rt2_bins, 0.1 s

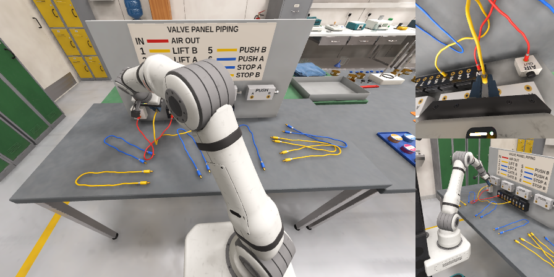R 623 354 180, 52 -10 -85, 19 98 -1, 12. Base. Head -3 46. Camera 4 145 597, 70 -4 -72, -6 -100 0

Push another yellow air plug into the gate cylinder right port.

0 136 133 128 129 127 136 255 128 128 128 128 128
